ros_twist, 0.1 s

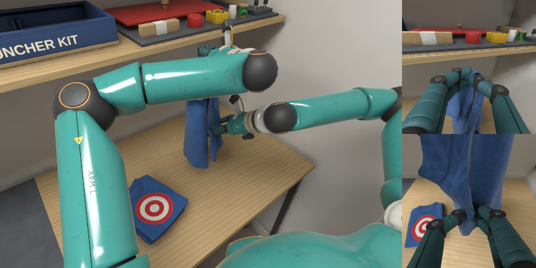R 526 -57 270, 72 36 -59, 44 -90 0, 0, tips 0 -8 146, 12 2 147, -12 0 146. L 569 -37 490, 97 5 -23, 5 -100 0, 0, tips 0 5 146, 12 -2 146, -12 -6 147. Base. Camera -14 177 738, 72 -25 -65, -30 -95 3

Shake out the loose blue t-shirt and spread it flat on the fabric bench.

right_twist: {linear: {x: 0.040, y: -0.078, z: 0.030}, angular: {x: -0.11, y: -0.16, z: 0.09}}
right_gripper: {position: 0.000}
right_thumb: {thumb_x: 0.000, thumb_y: 0.000, thumb_z: 0.000}
right_index: {index_x: 0.000, index_y: 0.000, index_z: 0.000}
right_middle: {middle_x: 0.000, middle_y: 0.000, middle_z: 0.000}
left_twist: {linear: {x: 0.002, y: 0.000, z: -0.005}, angular: {x: 0.19, y: 0.07, z: -0.01}}
left_gripper: {position: 0.000}
left_thumb: {thumb_x: 0.000, thumb_y: 0.000, thumb_z: 0.000}
left_index: {index_x: 0.000, index_y: 0.000, index_z: 0.000}
left_middle: {middle_x: 0.000, middle_y: 0.000, middle_z: 0.000}
cmd_vel: {linear: {x: 0.000, y: 0.000}, angular: {z: 0.00}}
